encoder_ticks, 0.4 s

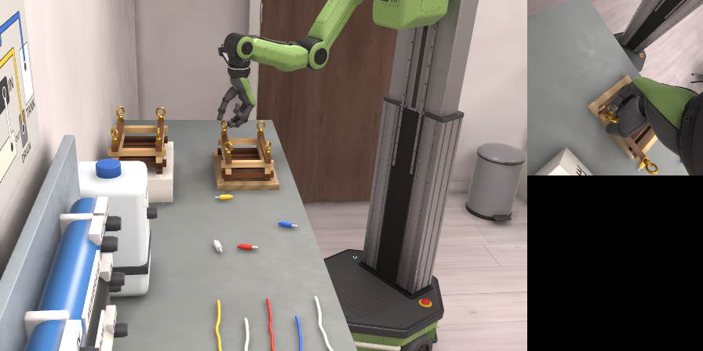R joints 35 -3 73 -108 -166, 595 -158 131, 59 -9 -81, -78 19 -59, 24, tips 15 27 125, 23 66 126, 6 66 125, -10 40 66. Torso joints 872. Base. Camera 1579 1264 784, -56 -70 -43, -79 61 5
2441,2013,2880,822,158,24,15,27,125,23,66,126,6,66,125,-10,40,66,872,0,0,2048

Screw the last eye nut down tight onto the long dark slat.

2444,2017,2862,838,115,25,15,27,125,23,66,126,6,66,125,-10,41,65,872,0,0,2048
